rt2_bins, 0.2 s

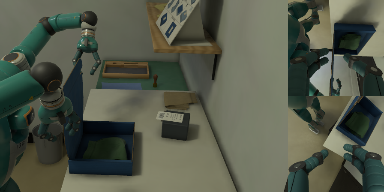R 370 -265 260, -2 41 -91, 80 56 24, 33, tips 0 -26 145, 12 25 147, -12 25 147. L 355 233 257, 1 -58 -82, 100 0 1, 32, tips 0 25 146, 12 -24 146, -12 -24 147. Base. Camera 595 -1053 765, 1 90 -43, 100 1 4

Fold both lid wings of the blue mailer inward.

0 125 133 127 135 136 107 189 128 128 128 128 128 128 128 128 128 126 122 127 128 128 128 188 128 128 128 128 128 128 128 128 128 128 128 128
